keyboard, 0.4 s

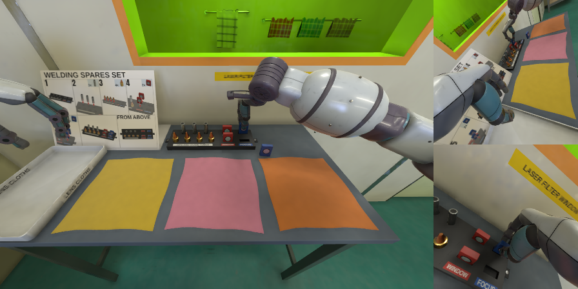R 115 329 534, 2 100 8, -4 -8 100, 9, tips 22 42 153, 30 72 154, 5 71 155. L -446 218 294, 0 100 0, -75 0 -66, 50, tips 21 -23 153, 30 -93 155, 5 -93 154. Base. Head 0 40. Camera 400, 0 64 77, 100 0 0

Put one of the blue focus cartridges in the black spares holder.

R> f9 x9
